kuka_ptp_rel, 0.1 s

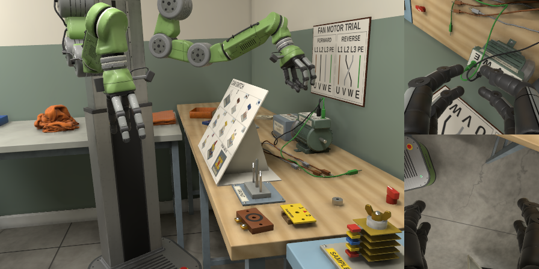R joints 10 -2 70 45 131 140 129, 554 -259 195, 8 6 -100, 98 -20 7, 126, tips 18 -74 147, 18 74 147, -18 74 147, -18 -74 147. L joints 33 -21 85 51 48 -105 -4, 551 421 244, 53 3 -85, -84 14 -52, 22, tips 19 19 146, 18 -19 147, -18 -19 147, -18 18 147. Torso joints 822. Base. Camera 1321 -586 381, -79 57 -24, 59 81 -4

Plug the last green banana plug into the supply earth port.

L: PTP_REL {A1 -2.25, A2 0.37, A3 -0.96, A4 0.92, A5 -4.51, A6 0.17, A7 -2.29}
L: GRIP(22.5)
